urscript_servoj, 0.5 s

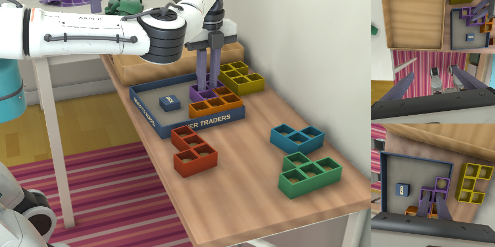R joints 81 20 -81 65 -100 92 -41, 572 -129 47, -1 1 -100, 100 -8 -1, 21. L joints 109 36 -82 114 113 -101 81, 360 120 238, 0 0 -100, 0 -100 0, 128. Torso joints 319. Camera -28 -1079 637, 42 74 -53, 87 -49 -1
servoj([1.4135, 0.3414, -1.4106, 1.1307, -1.7415, 1.6029, -0.7185]) # right
rq_move(213) # right
servoj([1.9088, 0.6275, -1.4325, 1.9877, 1.9638, -1.7582, 1.4180]) # left
rq_move(0) # left
set_torso([0.319])

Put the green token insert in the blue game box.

servoj([1.4428, 0.4449, -1.3798, 1.1971, -1.7186, 1.6436, -0.5923]) # right
servoj([1.9094, 0.6257, -1.4325, 1.9870, 1.9641, -1.7585, 1.4190]) # left
